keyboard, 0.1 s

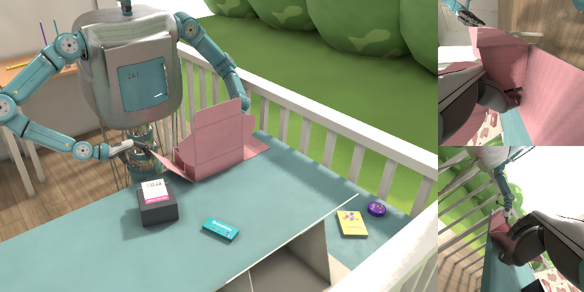R -305 801 1130, 62 78 7, 67 -58 47, 38, tips 15 20 124, 21 73 126, 4 74 125. L 62 850 1246, 39 72 -58, 83 0 55, 0, tips 15 -37 124, 21 -50 125, 4 -53 125. Base. Camera 1628, -1 55 84, 100 2 0

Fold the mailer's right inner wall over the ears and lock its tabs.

R> d7 f3 s19 k6 q2 l3 x1
